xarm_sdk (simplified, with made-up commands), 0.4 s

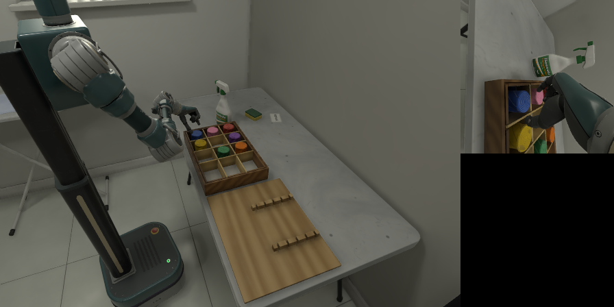R 462 126 121, 29 -38 -88, 81 59 1, 41, tips 15 8 125, 15 86 126, 6 44 74, -10 40 66, -21 39 60. Base. Camera 47 -879 815, 41 66 -63, 85 -53 0
arm.set_servo_cartesian([462.1, 126.2, 120.9, 179.4, 28.5, 125.9])
arm.set_gripper_position(366)
arm.move_thumb(15.2, 8.3, 124.8)
arm.move_index(14.7, 85.7, 125.5)
arm.move_middle(6.3, 43.5, 74.2)
arm.move_ring(-9.8, 40.1, 66.1)
arm.move_little(-20.9, 39.3, 59.5)
base.move(0.0, 0.0, 0.0)

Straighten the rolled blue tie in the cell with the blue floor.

arm.set_servo_cartesian([462.5, 128.4, 112.2, 179.4, 28.4, 125.8])
arm.set_gripper_position(368)
arm.move_thumb(15.2, 8.1, 124.8)
arm.move_index(14.7, 85.9, 125.5)
arm.move_middle(6.3, 43.6, 73.5)
arm.move_ring(-9.9, 40.3, 66.0)
arm.move_little(-20.6, 39.3, 59.6)
base.move(0.0, 0.1, 0.0)
